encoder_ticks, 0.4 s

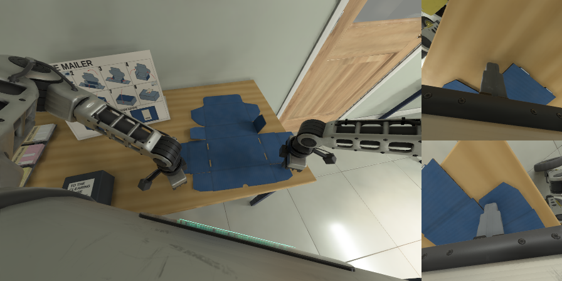R joints 85 43 -124 104 71 -60 -16, 395 -224 24, 3 -10 -99, -100 8 -4, 0. L joints 78 42 -125 128 56 -69 51, 248 178 24, -3 9 -100, 71 70 4, 0. Torso joints 456. Base. Head 12 56. Camera 109 16 536, 55 11 -83, 21 -98 0
3018,2536,640,3232,2857,1369,1865,0,2934,2531,621,3507,2680,1262,2634,0,456,0,0,2048,2184,2686

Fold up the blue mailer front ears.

3018,2585,636,3193,2871,1389,1779,0,2913,2436,667,3447,2721,1243,2657,0,456,0,0,2048,2184,2686
